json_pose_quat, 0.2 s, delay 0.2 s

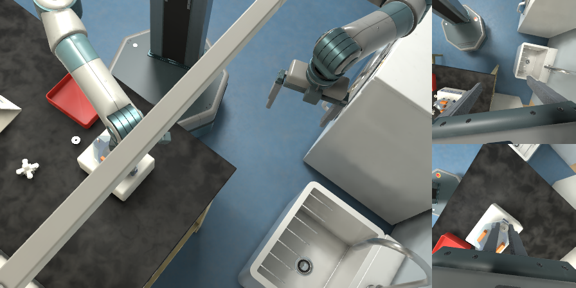R 707 131 129, 0 -1 -100, 98 19 0, 24. L 503 488 335, 1 0 -100, 0 100 0, 128. Camera 1070 331 1282, -40 0 -92, -30 94 13
{"right": {"position": [0.707, 0.131, 0.129], "rotation": [0.002, 0.635, 0.772, -0.002], "gripper": 0.024}, "left": {"position": [0.503, 0.488, 0.335], "rotation": [0.003, 0.000, 1.000, 0.000], "gripper": 0.128}}

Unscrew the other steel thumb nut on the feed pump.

{"right": {"position": [0.706, 0.132, 0.130], "rotation": [-0.002, 0.162, 0.987, 0.000], "gripper": 0.014}, "left": {"position": [0.503, 0.489, 0.335]}}
